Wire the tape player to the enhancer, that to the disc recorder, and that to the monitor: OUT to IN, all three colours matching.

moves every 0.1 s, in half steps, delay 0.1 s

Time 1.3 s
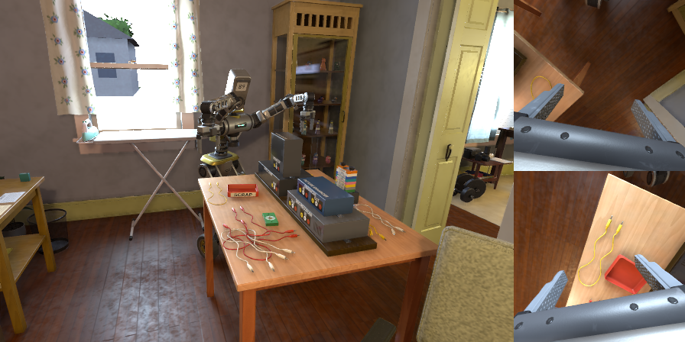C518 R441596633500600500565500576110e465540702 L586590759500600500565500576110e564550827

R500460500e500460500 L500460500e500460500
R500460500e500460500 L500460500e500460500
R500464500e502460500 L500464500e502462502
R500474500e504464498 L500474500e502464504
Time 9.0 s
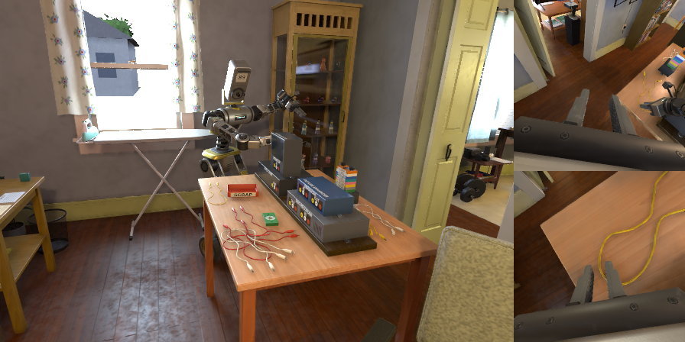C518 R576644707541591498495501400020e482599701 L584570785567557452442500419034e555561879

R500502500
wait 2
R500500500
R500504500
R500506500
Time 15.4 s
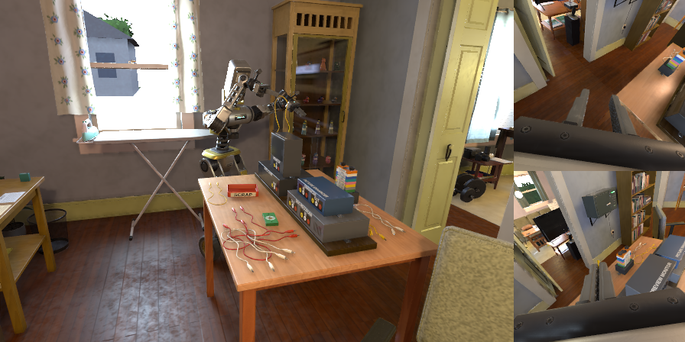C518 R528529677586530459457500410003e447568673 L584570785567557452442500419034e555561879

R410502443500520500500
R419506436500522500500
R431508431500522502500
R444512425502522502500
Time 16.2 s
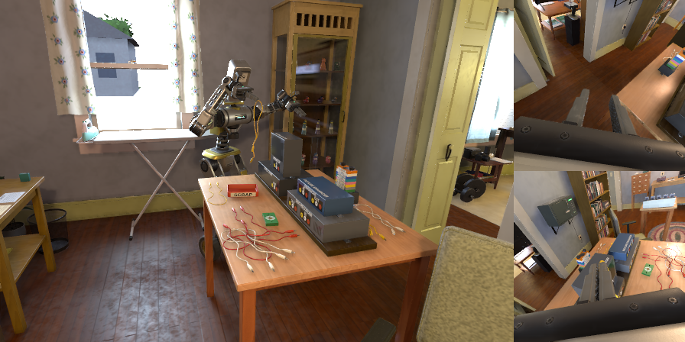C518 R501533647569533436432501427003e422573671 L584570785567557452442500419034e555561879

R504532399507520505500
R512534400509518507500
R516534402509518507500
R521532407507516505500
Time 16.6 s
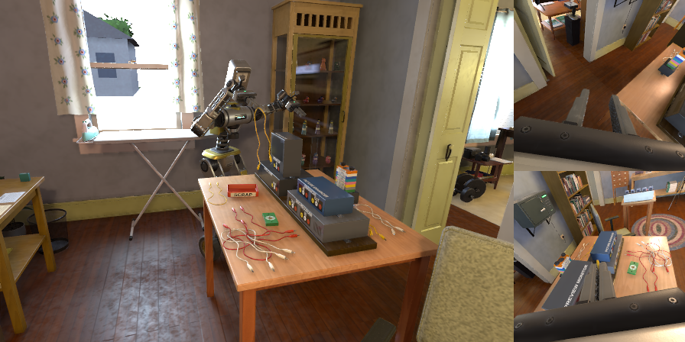C518 R502540625558540429422501437003e424574671 L584570785567557452442500419034e555561879

R522530413507516505500
R519526424505514506500
R518522434504512504500
R515518444504510502500
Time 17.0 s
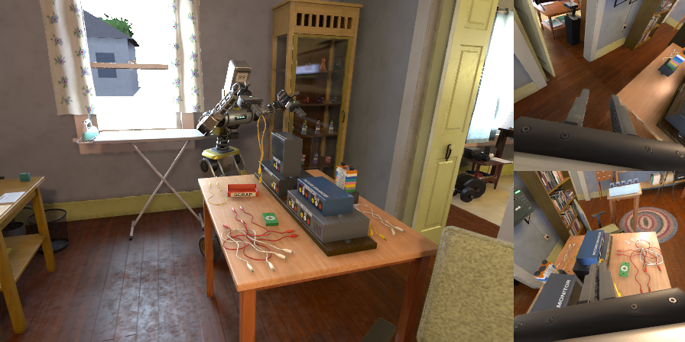C518 R506547607548546425416500446003e433572671 L584570785567557452442500419034e555561879

R512514455504508502500
R509512465502506502500
R509508473502504502500
R506506483
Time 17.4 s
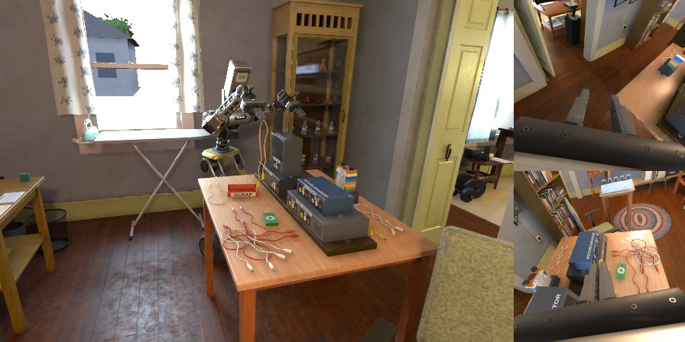C518 R509550598543549424413500451003e440569672 L584570785567557452442500419034e555561879

R503502492500502500500
hold
hold
hold
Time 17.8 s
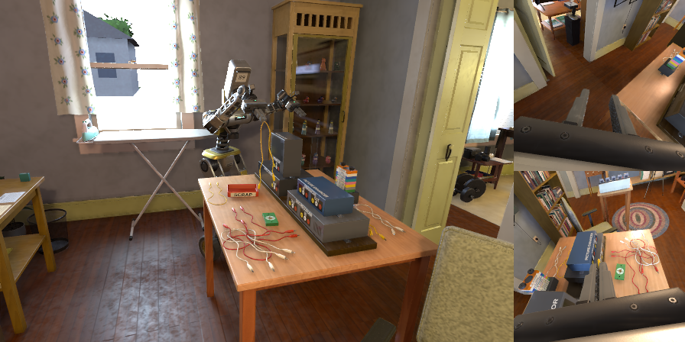C518 R509551596542550424412500452003e442568672 L584570785567557452442500419034e555561879

hold
hold
hold
hold
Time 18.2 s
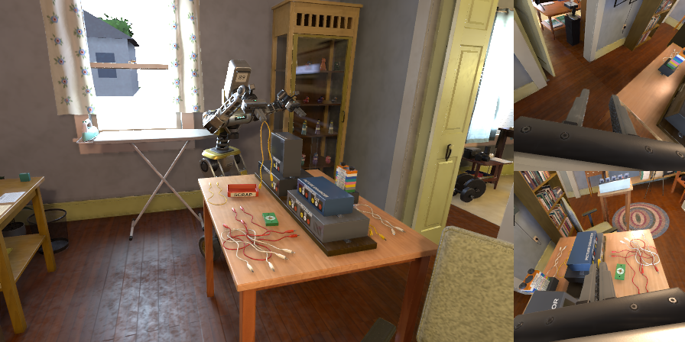C518 R509550596542550424412500452003e442568672 L584570785567557452442500419034e555561879

hold
hold
hold
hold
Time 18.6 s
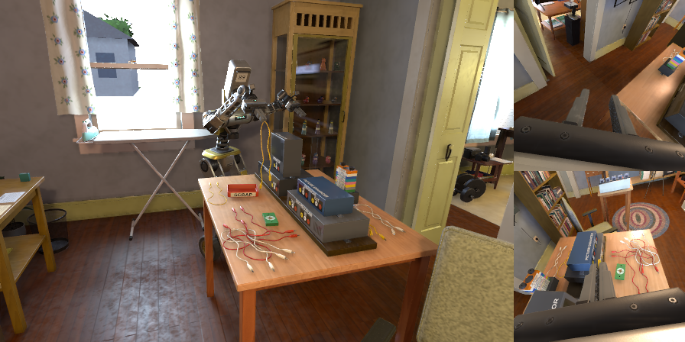C518 R509550596542550424412500452003e442568672 L584570785567557452442500419034e555561879

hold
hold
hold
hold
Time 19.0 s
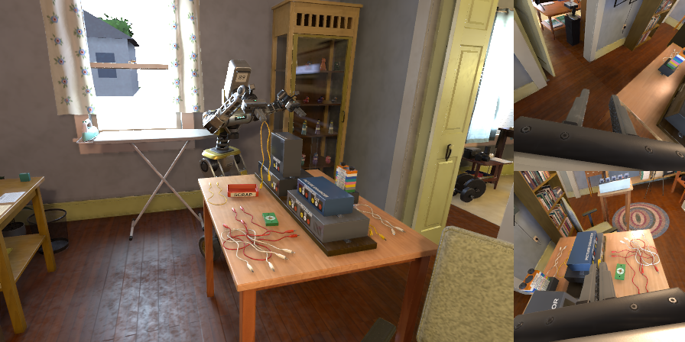C518 R509550596542550424412500452003e442568672 L584570785567557452442500419034e555561879

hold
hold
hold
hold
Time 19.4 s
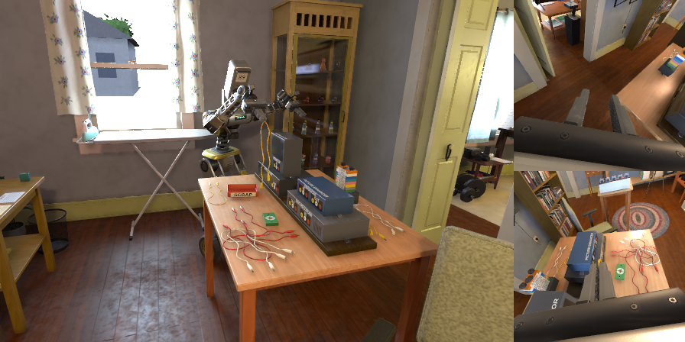C518 R509550596542550424412500452003e442568672 L584570785567557452442500419034e555561879

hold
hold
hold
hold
R502506498
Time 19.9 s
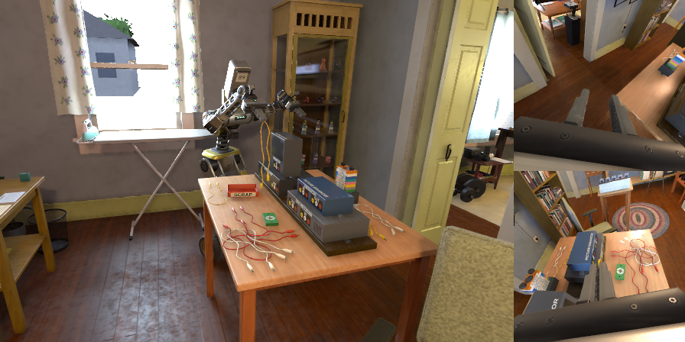C518 R509550596542550424412500452003e442568672 L584570785567557452442500419034e555561879

R502512498
R502520498502500502500
R502528496
R503538494502500502500
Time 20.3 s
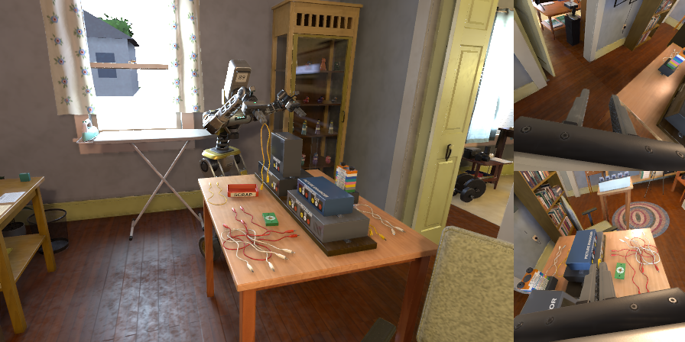C518 R510553596542551424412500452003e441569672 L584570785567557452442500419034e555561879

R503544492502500502500
R503546490504500502500
R503546486504500502500
R502546482504500502500
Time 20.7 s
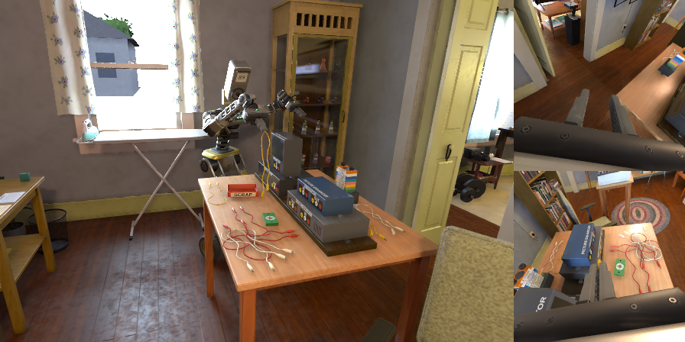C518 R510563594541553426412500452003e440573672 L584570785567557452442500419034e555561879

R498546480504500502500
R490548481504500502500
R478550482504500504500
R466556485504500504500
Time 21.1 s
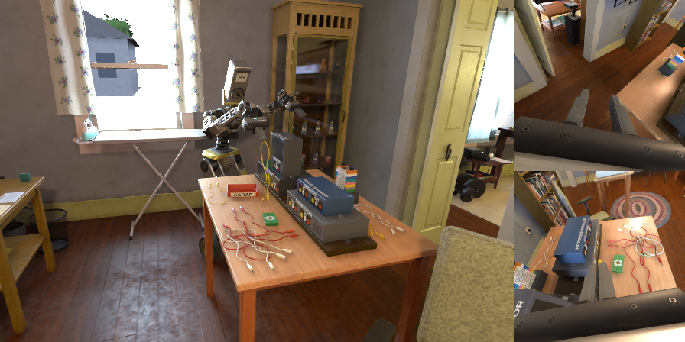C518 R509573590540556427412500452003e440576672 L584570785567557452442500419034e555561879

R457562490506500503500
R445566495508500503500
R438568498508500503500
R432568501509500505500
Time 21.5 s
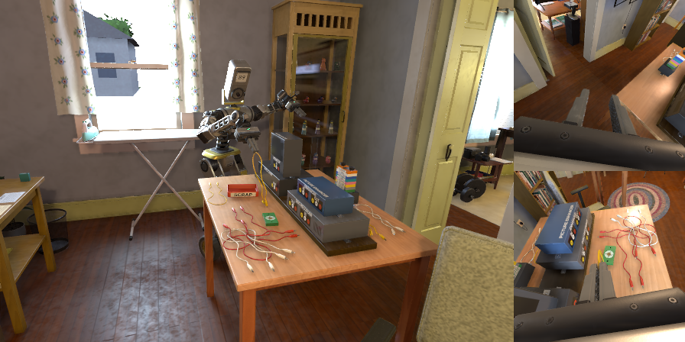C518 R499586588539560430412500452003e432582671 L584570785567557452442500419034e555561879

R432570503509500505500
R432570505506500503500
R432570505506500503500
R430570503506500503500
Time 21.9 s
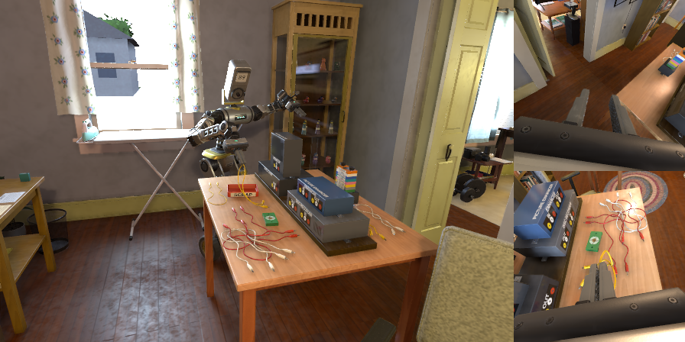C518 R485601588537565433412500452003e417588673 L584570785567557452442500419034e555561879

R432572503506500503500
R434572503506500503500
R436572502
R436572500504500502500
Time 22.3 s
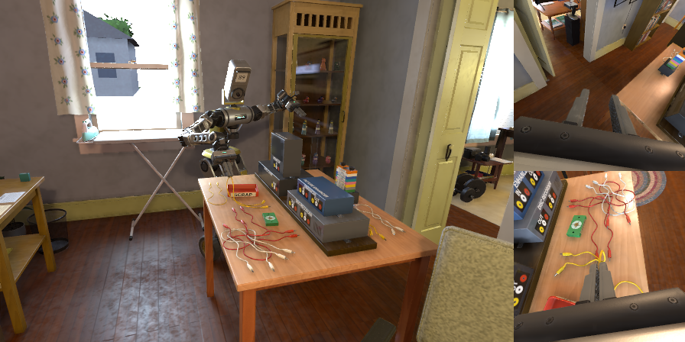C518 R468618589535568436412500452003e401589677 L584570785567557452442500419034e555561879

R438572502504500502500
R444568502
R448566501502500502500
R456560500
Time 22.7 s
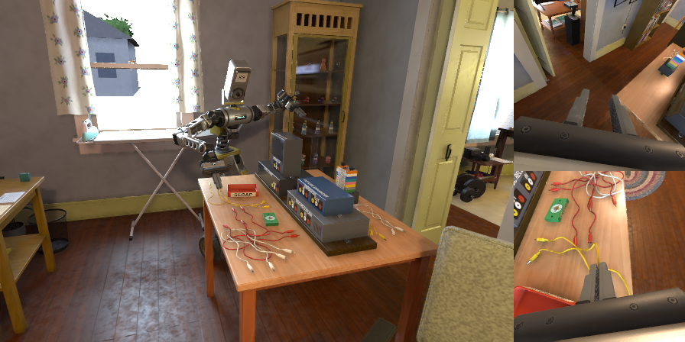C518 R456633589534570437412500452003e394588681 L584570785567557452442500419034e555561879

R466554499
R476544498
R482536500
R490524501
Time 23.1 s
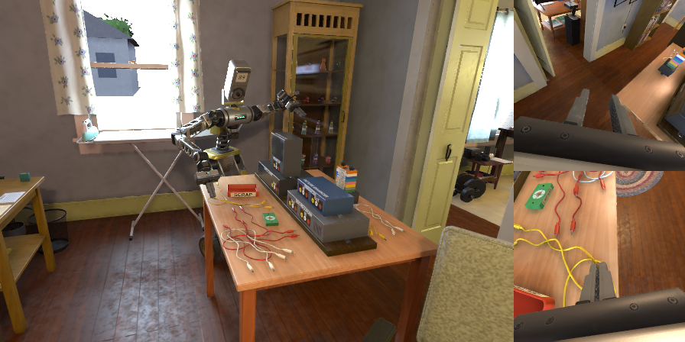C518 R450643589534570438412500452003e392589682 L584570785567557452442500419034e555561879

R494514499
R498506498
R500502500
hold
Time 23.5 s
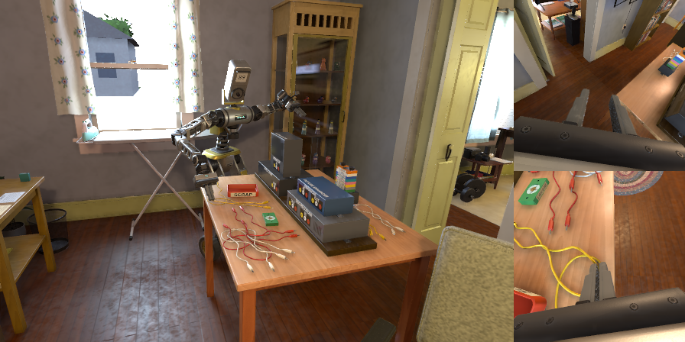C518 R449645589534570438412500452003e392590682 L584570785567557452442500419034e555561879

hold
R500500500500500500527
hold
hold
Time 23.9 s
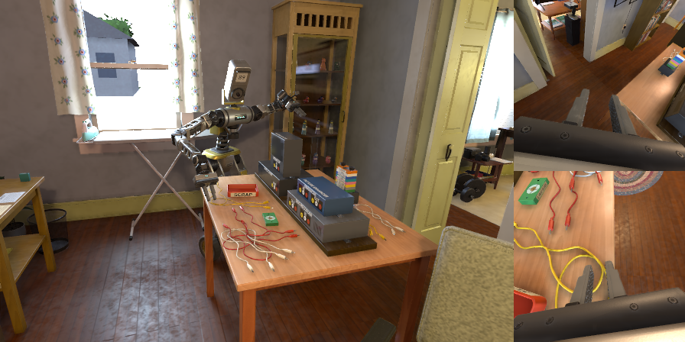C518 R450645589534570438412500452030e392590682 L584570785567557452442500419034e555561879

hold
R500498502
R497492506
R493486513
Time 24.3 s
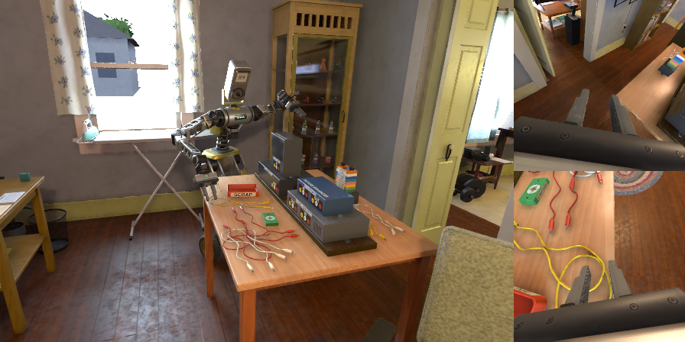C518 R450645589534570438412500452030e392590682 L584570785567557452442500419034e555561879

R488476521
R485466528
R483456530
R485452530
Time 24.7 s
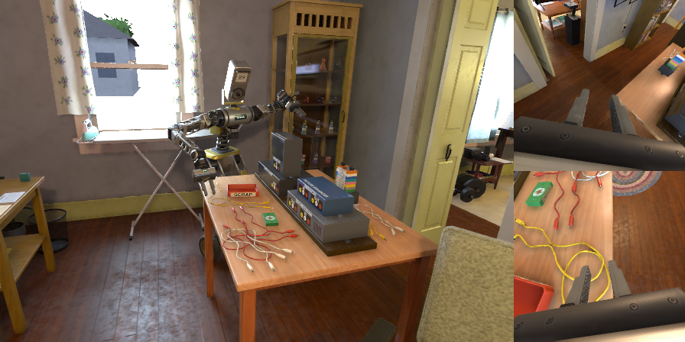C518 R446637595534570437412500452030e385579684 L584570785567557452442500419034e555561879

R488456523
R491464515
R497480506
hold
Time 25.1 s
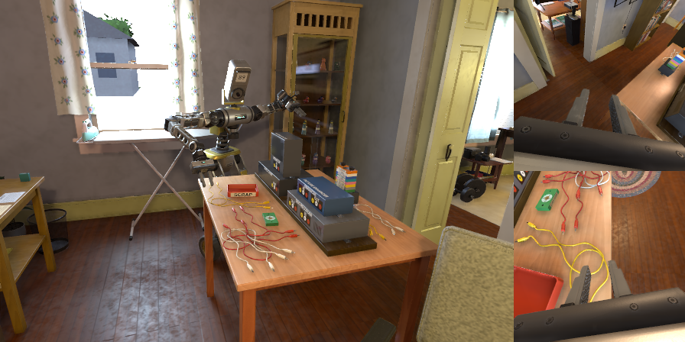C518 R444630598534570438412500452030e382572686 L584570785567557452442500419034e555561879

hold
hold
R507486509500496500500 L490496485500502500500
R516470521498494498503 L479492466498504498503
R525448534494490497500 L462488443498506496500
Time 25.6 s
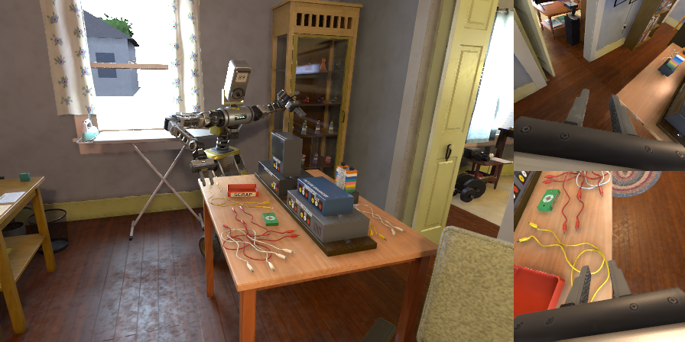C518 R445629599535570438413500451030e382570687 L584570784566557452441500419034e555560878

R535434545491486495500 L451484429497508494500
R541424552491484495500 L444482417495508494500e517420426
R544420556491484495503 L441482411496508496500e510416417
R546418556491482493500 L439480410496510496500e503422411
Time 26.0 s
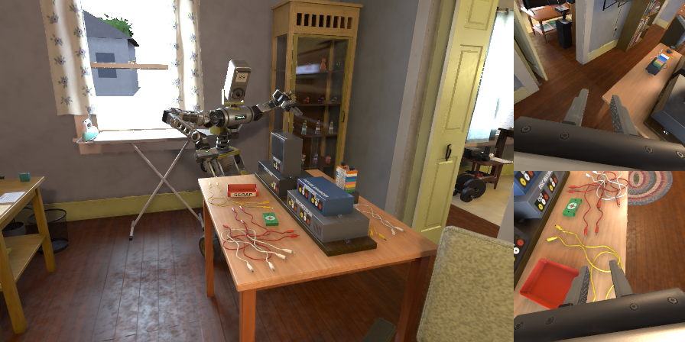C518 R452616608542566438418500443033e379560691 L574566769566554447438500422037e559547866

R546418556491482493500 L439480410495510494504e499432408
R546418556491482493500 L441482411495510494500e492440404
R544418558493482493504 L441482409495510494500e487446405
R544418558493482491500 L439480410494510497500e481454405
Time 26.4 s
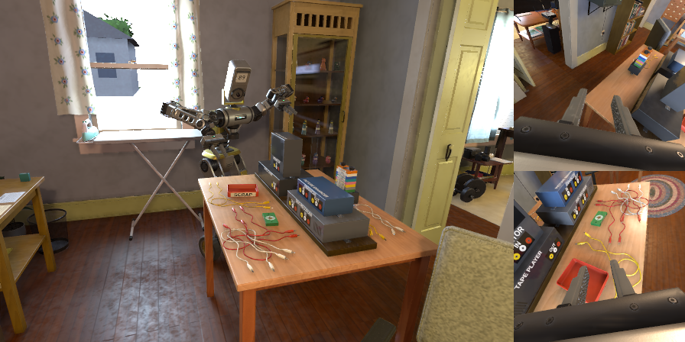C518 R463596621555559440426499432040e376550698 L560562747564549441432500427041e558528841

R546418558493482491500 L439480410494510497503e477462408
R546418556493482491500 L439480412495510494500e473468408
R544418556493484491504 L439482412495510494500e469474413
R544418558493484491500 L443482415496510496500e466482419
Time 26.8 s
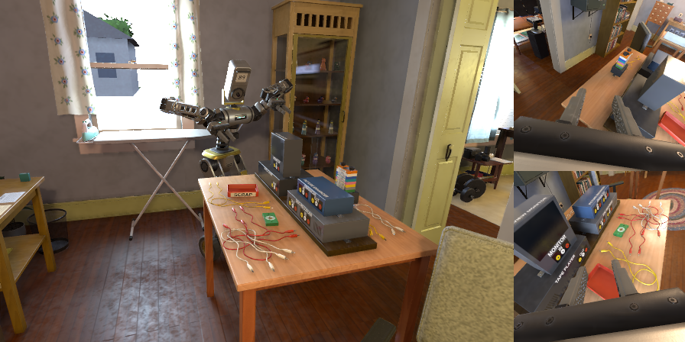C518 R471580632564553444434500425040e374548701 L548558731561546436428500431044e554522825

R544420558493482491500 L448482423496510496500e467488429
R544422554493482491500 L460486442496508496500e473492448
R539428550495484492500 L472492461496504498503
R530446539495488494500 L486496481
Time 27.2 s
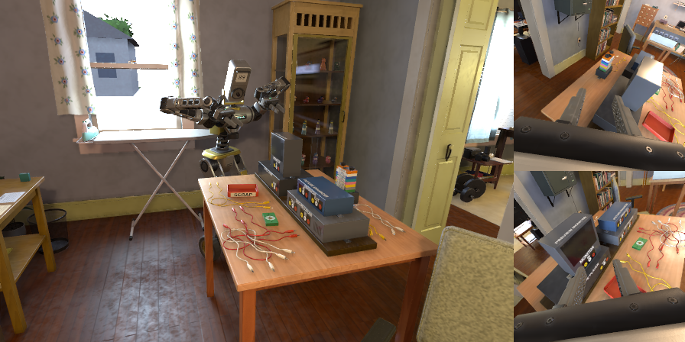C518 R480563644574545450444500417044e374548701 L538555714558542431423500436044e547519810

R521464526497492494503
R509482513 L500500500500502500500
hold
hold
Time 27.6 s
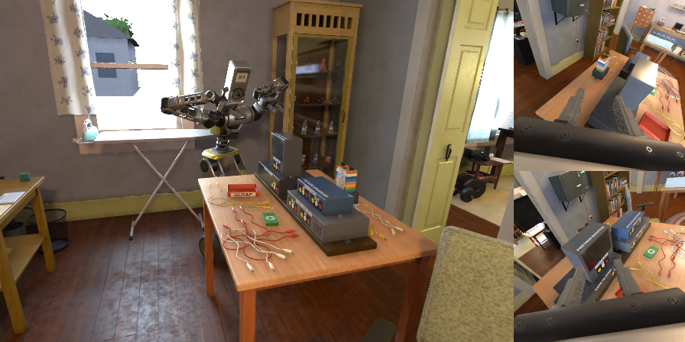C518 R484554651578542454449500414047e375548700 L536554712558542430423500436047e546519808

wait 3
B500500502
B502500507
B504500514
L502500500 B507500522
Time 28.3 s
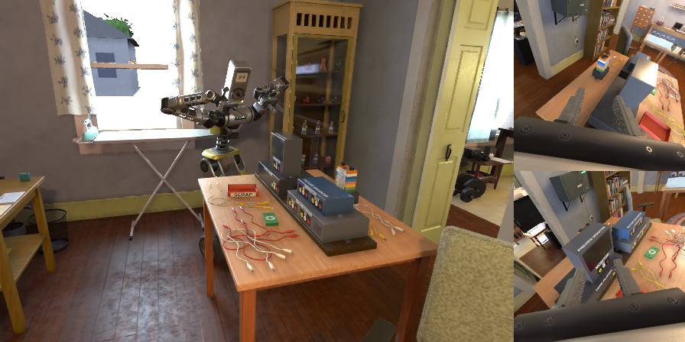C518 R486554651579541455450500413047e376548699 L536554712558541430423500436047e546519809

R504500500 B509500530
L502500500 B511500538
B513501544
L502500502 B515501551
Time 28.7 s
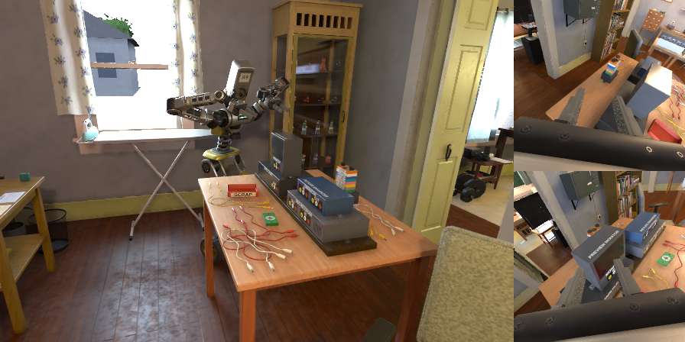C518 R501554652582541461458500409047e387548690 L546554717564541435429500430047e547519814

B516501557
R502500502 B518501563
B519501567
B521501572
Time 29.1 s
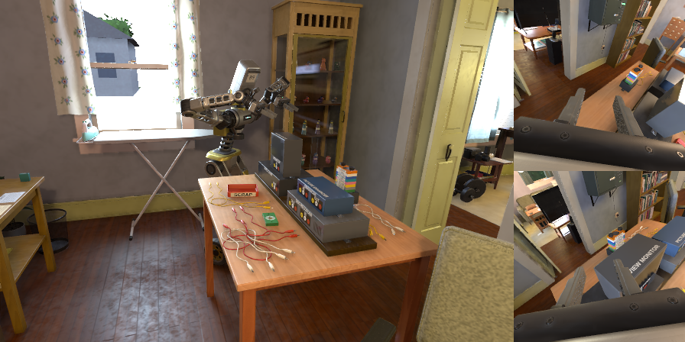C518 R530554657588541476473500404047e412548676 L564554730574541447441500419047e549519826

B522502576
B523502579
L502500502500498500500 B523502582
B524502584
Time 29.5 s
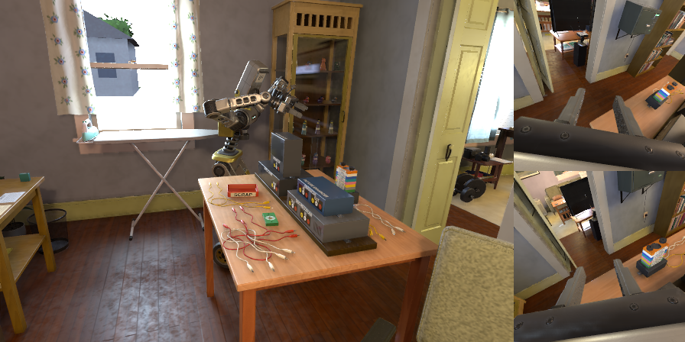C518 R571554675591542498498500400047e457547663 L586554754585542467464500407047e546519845

R500500500 B524502585
B524502585
B524502585
B524502584
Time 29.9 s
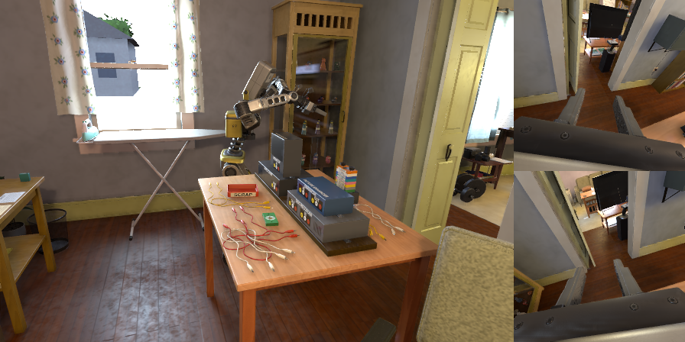C518 R602555699589542519520500402047e489547661 L599554779590542487486500401047e542519857

B524501582
B523501580
B522501577
B521502573
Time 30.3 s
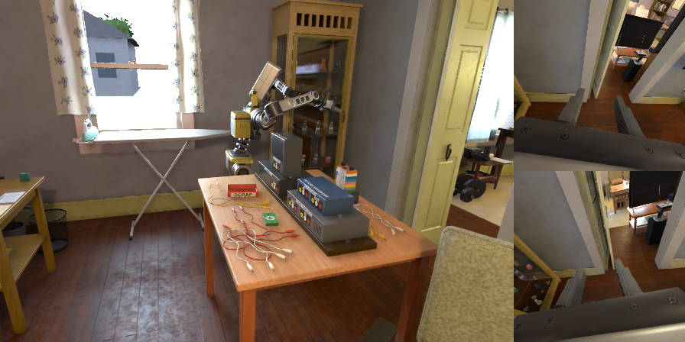C518 R630555732582542540544500410047e529547668 L608554809590542509511500401047e533519871

B520502568
B518501563
B516501557
B515501551
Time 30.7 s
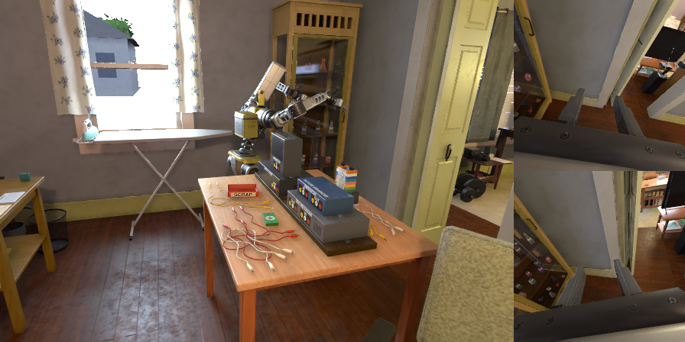C518 R646555765572542556561500421047e561547681 L608554836587542528531500405047e523519880

L500500498 B513500545
R500500498 B511500539
B509500531
B507500523
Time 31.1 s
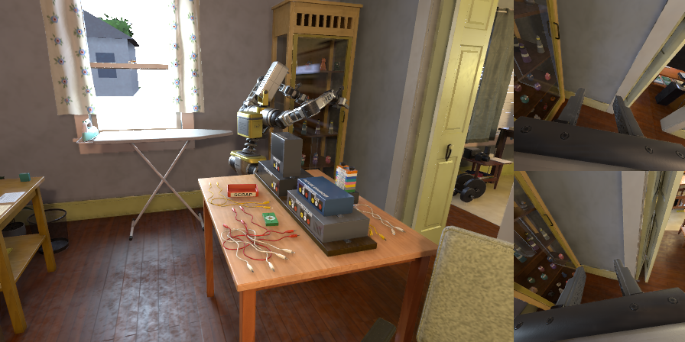C518 R654555788564542565571500430047e580548694 L606554853582542540544500410047e515519885

B504500516
R500500496 L500500498500502500500 B502500508
B502500501
L500500498 B505500494
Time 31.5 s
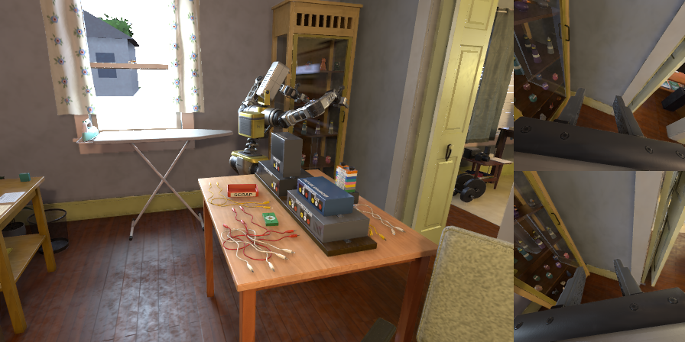C518 R655554797560542568575500434047e586548699 L605554859580542543548500412047e512519887

B510500488
B515500481
B521500475
L502500500 B526499469
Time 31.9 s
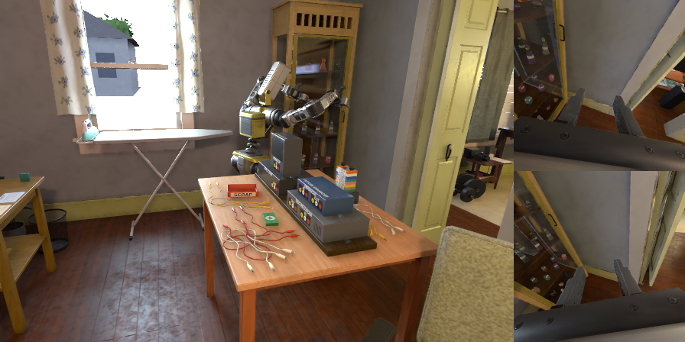C518 R659554793563541566572500431047e586548698 L611554858582541540544500410047e522519891

B530499464
R502502498 B534499458
B538498453
B543498447
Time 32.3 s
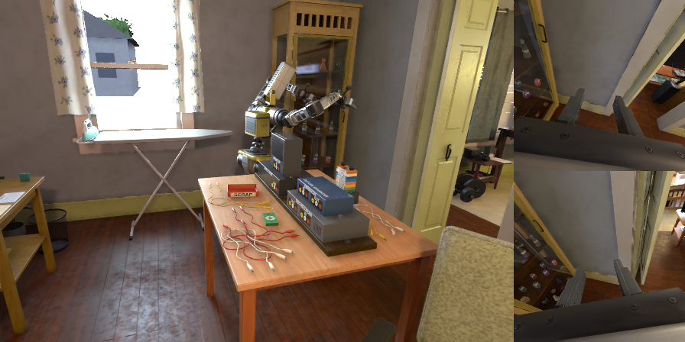C518 R667554785569541559565500424047e585548698 L626554854585542532535500406047e538519895

L502500498 B547498443
B551497438
B554496434
B557496430
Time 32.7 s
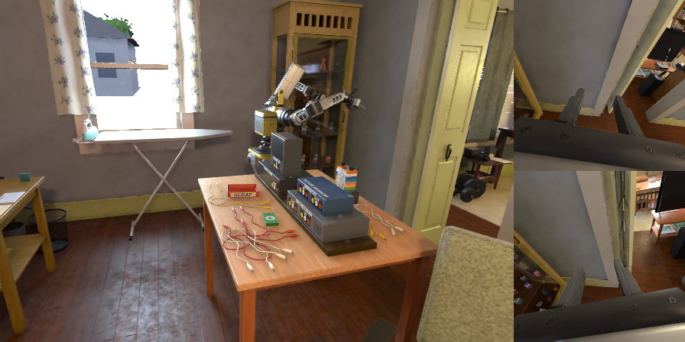C518 R679554770578541547552500414047e584548697 L650554844589542517519500402047e571519899

R500500498 B560496426
B562496423
B565495420
B567495418
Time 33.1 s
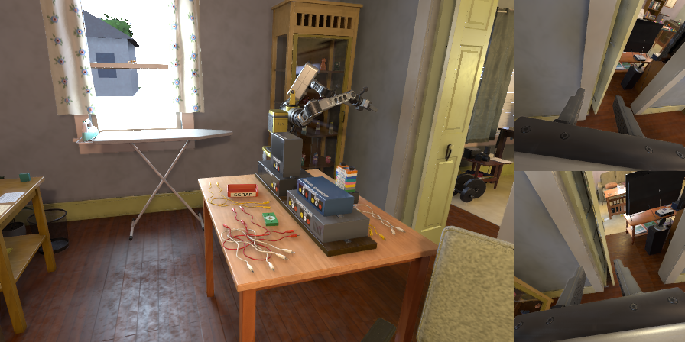C518 R691554747586541529532500405047e582548696 L679554826591542497497500400047e613519896

R502502498 B568495416
B569495415
L500500498 B570494414
B571494413
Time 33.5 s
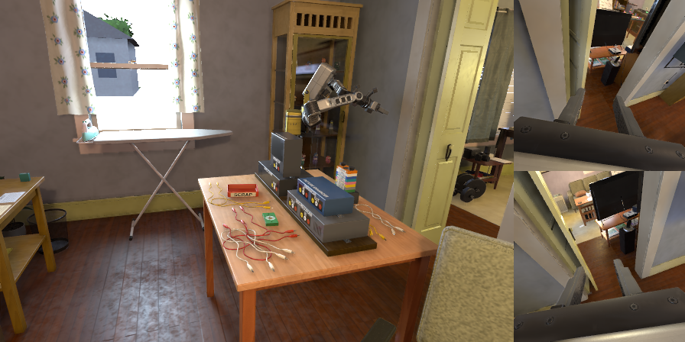C518 R698554718591541507507500400047e581548696 L706554798587542475472500404047e660519882

B571494413
B570494413
B570494414
B569495415
